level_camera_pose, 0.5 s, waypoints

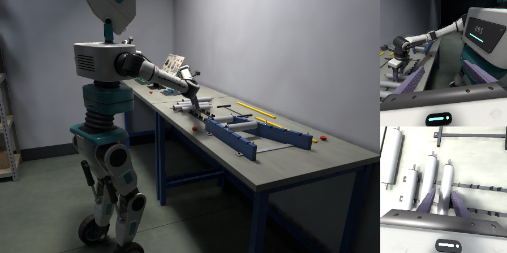R 42 471 1849, 29 91 31, 40 17 -90, 52. L -312 219 1816, 45 41 -80, -82 -18 -55, 128. Base. Camera 523, 0 32 95, 100 -1 0
R510618712529591531540517410052 L422555704545541420418482445128 B500500500

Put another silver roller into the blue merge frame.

R511624712529591529540516410052
